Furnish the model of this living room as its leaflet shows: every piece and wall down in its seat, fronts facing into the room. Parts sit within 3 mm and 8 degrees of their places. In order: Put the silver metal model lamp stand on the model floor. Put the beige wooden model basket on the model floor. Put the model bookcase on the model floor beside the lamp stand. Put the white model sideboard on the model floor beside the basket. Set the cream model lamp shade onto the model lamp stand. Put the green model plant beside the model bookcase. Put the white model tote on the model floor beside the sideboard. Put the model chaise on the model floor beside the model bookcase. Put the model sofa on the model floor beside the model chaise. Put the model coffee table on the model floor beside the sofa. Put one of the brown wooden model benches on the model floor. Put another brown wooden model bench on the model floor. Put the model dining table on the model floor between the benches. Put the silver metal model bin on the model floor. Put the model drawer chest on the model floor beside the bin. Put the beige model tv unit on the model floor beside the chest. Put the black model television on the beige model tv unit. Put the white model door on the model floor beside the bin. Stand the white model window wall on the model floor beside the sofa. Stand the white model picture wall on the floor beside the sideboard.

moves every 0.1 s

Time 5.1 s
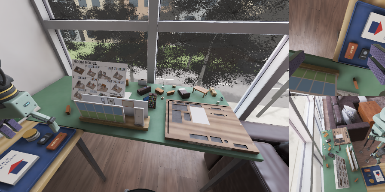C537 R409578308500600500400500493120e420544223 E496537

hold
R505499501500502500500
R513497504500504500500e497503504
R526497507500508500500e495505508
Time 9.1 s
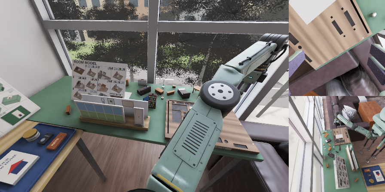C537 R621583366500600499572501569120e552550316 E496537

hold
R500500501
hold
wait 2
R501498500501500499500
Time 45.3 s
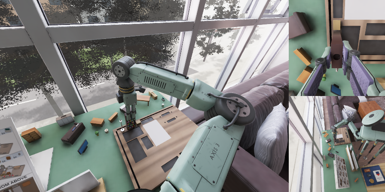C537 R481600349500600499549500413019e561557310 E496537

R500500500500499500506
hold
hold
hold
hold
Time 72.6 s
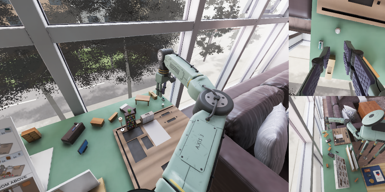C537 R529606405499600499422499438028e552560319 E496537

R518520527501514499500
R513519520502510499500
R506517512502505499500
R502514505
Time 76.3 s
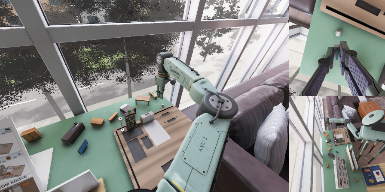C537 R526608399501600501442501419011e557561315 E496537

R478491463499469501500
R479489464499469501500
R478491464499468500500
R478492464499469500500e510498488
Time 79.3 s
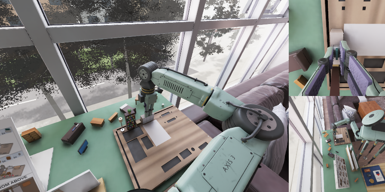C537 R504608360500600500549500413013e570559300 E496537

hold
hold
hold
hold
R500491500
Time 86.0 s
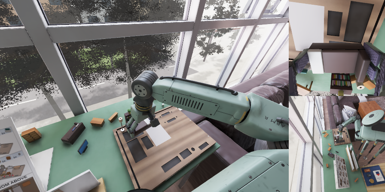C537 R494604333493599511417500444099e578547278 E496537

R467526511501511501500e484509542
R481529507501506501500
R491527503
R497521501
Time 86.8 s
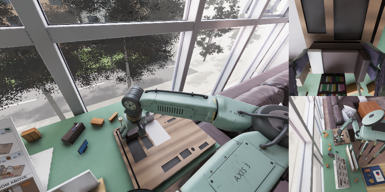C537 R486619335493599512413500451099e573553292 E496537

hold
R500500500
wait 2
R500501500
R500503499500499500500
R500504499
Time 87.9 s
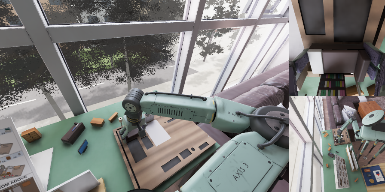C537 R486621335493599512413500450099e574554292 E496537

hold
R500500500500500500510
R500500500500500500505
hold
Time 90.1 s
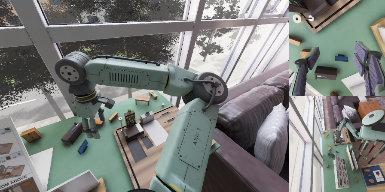C537 R451588322499600500497500400072e540546321 E496537

R460500503500468497500e452500523
R459501506501467497500e451502520
R458501508502467497500e453498515
R459502511502467497500e455497511
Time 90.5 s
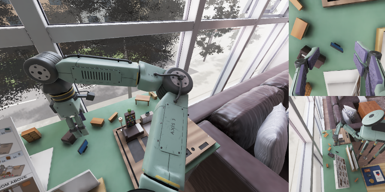C537 R434589324503600501543500410072e521546330 E496537

R460502514503467497500e456500509
R461503517503467498500e459506508
R463504519503467498500e462509507
R464506521504468499500e466509505
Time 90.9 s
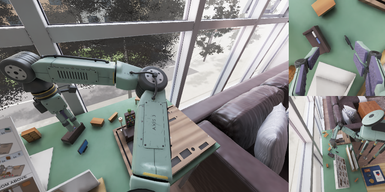C537 R418590330506600506579499439072e503547333 E496537

R466511521504470499500e471510504
R472521519504474500500e479513504
R479530516503480500500
R488533511502487500500
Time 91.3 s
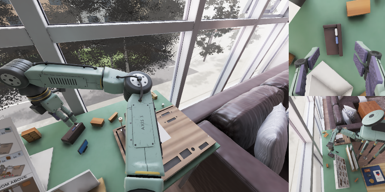C537 R406598338504599512596499472072e493553335 E496537

R495530506501494501500
R499524502
R500517501501500501500
hold
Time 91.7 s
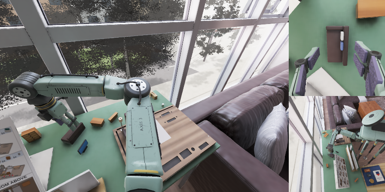C537 R405608339503599513598500478072e492559336 E496537

R500503500
hold
hold
R501506500e501500500
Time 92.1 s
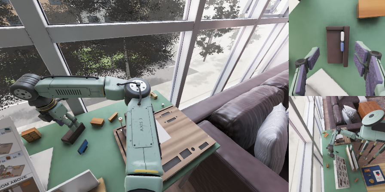C537 R405609339503599514598500478072e493559337 E496537

R501513501e502503501
R501521501500499500500e502508502
R501525500
R501525500
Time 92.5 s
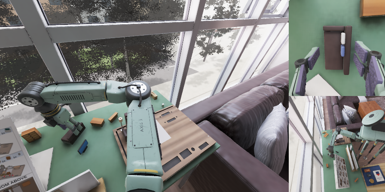C537 R405618339503599514598500479072e493562337 E496537

R500522500
R500516500
R500511500
R500505500
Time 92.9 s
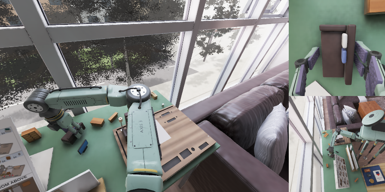C537 R405624339503599514598500479072e494566338 E496537

hold
hold
R500500500500500500473
hold
hold
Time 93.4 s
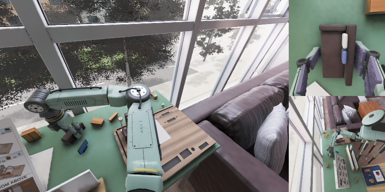C537 R405624339503599514598500479064e494566338 E496537

hold
hold
hold
hold
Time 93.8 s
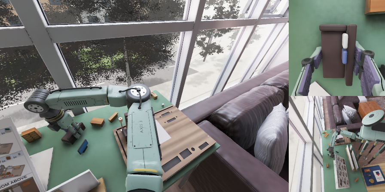C537 R405624339503599514598500479056e494567338 E496537

hold
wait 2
R500491500
R501481500500501500500e500488498
R505468499500504500500e503481497
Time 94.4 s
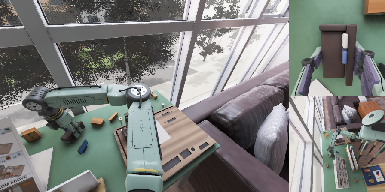C537 R405620339503599514598500478055e494564338 E496537

R511463496500509500500e507479496
R522467493500519500500e515481496
R532479490500526499500e522484496
R537490489499530499500e528489497
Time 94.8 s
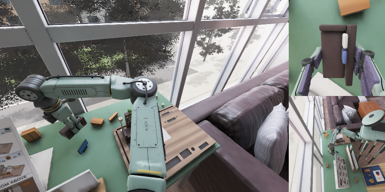C537 R414608337506599513590501456055e500557336 E496537

R538496489499531500500e530492496
R539498489499532500500e532494495
R539497488500532499500e532493494
R539495488500533499500e532491492
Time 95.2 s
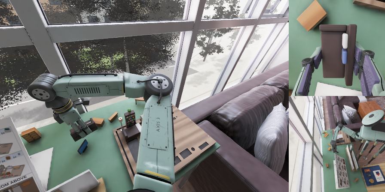C537 R429606332510599509562501422055e513554334 E496537

R539494489499533499500e534491490
R540493490499532500500e536490487
R539492490499531500500e537489484
R539492489500532500500e537489482
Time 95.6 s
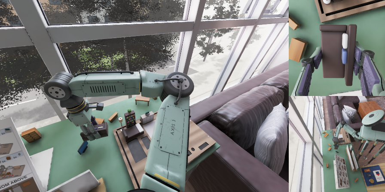C537 R445604328513599504521501402055e528549329 E496537

R540493489499532499500e538491480
R540495490499532499500e538491477
R539497491499532500500e539493474
R539498491500532500500e539494471
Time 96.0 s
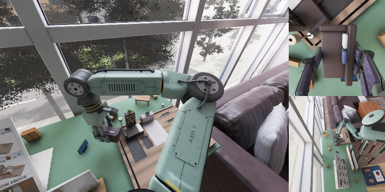C537 R462601324513599497476500403055e544546320 E496537

R540499491500532500500e539495468
R540501491499532499500e537495466
R538501492499531499500e534495464
R536503492499529500500e532498463
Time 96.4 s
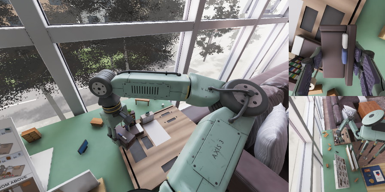C537 R478602320511599491435500424055e559544305 E496537

R534506493500528500500
R526513495500522500500
R519520496500516499500
R510525498
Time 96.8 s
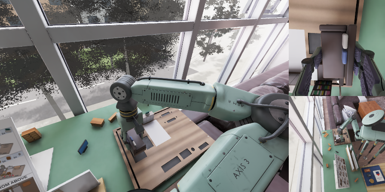C537 R489607318507599488414500449055e570546293 E496537

R503526499500503500500
R500522500
R500516500e500504502
R500509500
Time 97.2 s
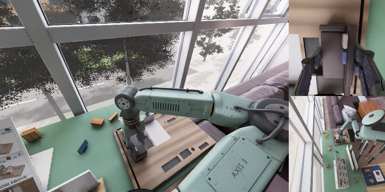C537 R490616317507599488413500451055e571550294 E496537

R500504500
hold
hold
hold
R499501500500499500500
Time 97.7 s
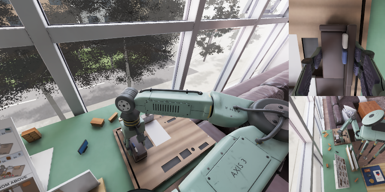C537 R490617317507599488413500451055e571550294 E496537

R499502500
R499504500
R500504499
R500504499
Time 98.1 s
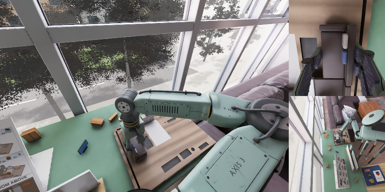C537 R490619317507599488413500451055e571550295 E496537

R500503500
R500502500
hold
hold
R500500500500500500510
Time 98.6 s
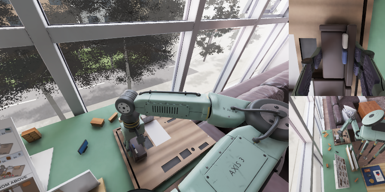C537 R490620317507599488413500451055e571551295 E496537

R500500500500500500505
hold
hold
hold
hold
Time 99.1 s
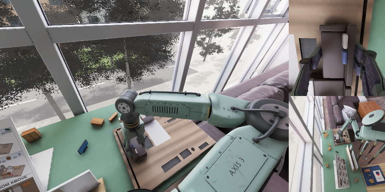C537 R490620317507599488413500451061e571551295 E496537

R500492500
R500482500
R500470500
R495463501500501500525
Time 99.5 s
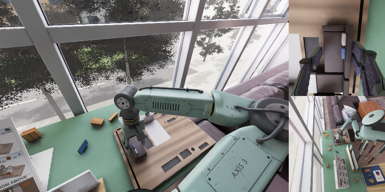C537 R490613317507599488413500451061e571549294 E496537

R475470506501505500500e483494521
R454483511502510501500e468497541
R440493516502514501500e457503553
R437497518503517501500e452500549
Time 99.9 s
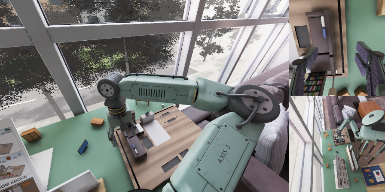C537 R474604321505599490408501462081e559546307 E496537

R438501522504519502500e450508546
R441503528504520502500
R446505536504520502500e453506532
R452506543505519501500e456511528
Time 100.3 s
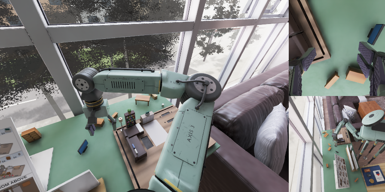C537 R450605332501600494401501488086e539548323 E496537

R458505547505517501500
R465504547504514501500
R472505542504511501500
R478510536503509500500
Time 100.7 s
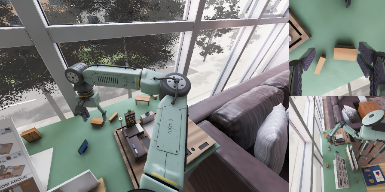C537 R435606350500600498400500509086e523551331 E496537

R485516525502506500500
R492520515502503501500e492507504
R497519507
R500514503
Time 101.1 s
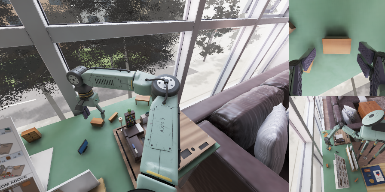C537 R431613358500600500401500515086e518554333 E496537

R500507500
R500503500
hold
hold
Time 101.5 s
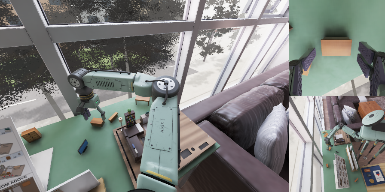C537 R431615358500600500401500514086e518555334 E496537

R501505501
R501509501
R501513500
R500513500
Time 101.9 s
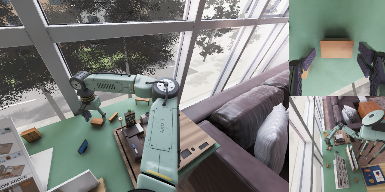C537 R431619358500600500401500514085e518557334 E496537

R500511500
R500508500
R500504500
hold
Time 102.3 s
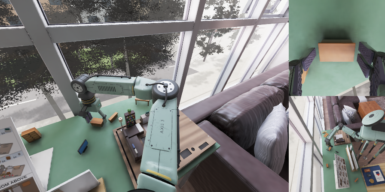C537 R431622358500600500401500514086e518559334 E496537

hold
R500500500500500500473
hold
hold
hold
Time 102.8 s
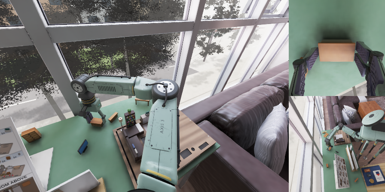C537 R431622358500600500401500514071e518559334 E496537

hold
hold
hold
hold
